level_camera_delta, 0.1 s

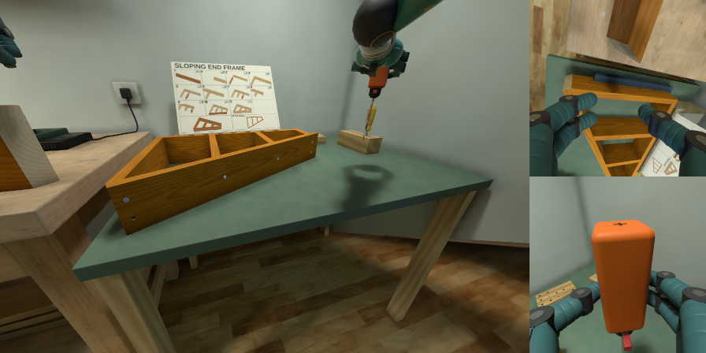R 311 -61 561, 54 22 81, 83 0 -56, 35, tips 0 -22 143, 12 29 148, -12 30 148. L -353 -55 282, -1 94 35, -49 -31 81, 44, tips 0 31 145, 12 -30 147, -12 -30 147. Base. Head 0 25. Camera 235, 0 42 91, 100 0 0

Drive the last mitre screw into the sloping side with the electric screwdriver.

R501501501500500500485t500534480i500470490m500469490 L501500501500500500499t500500500i500500500m500500500 B456518480
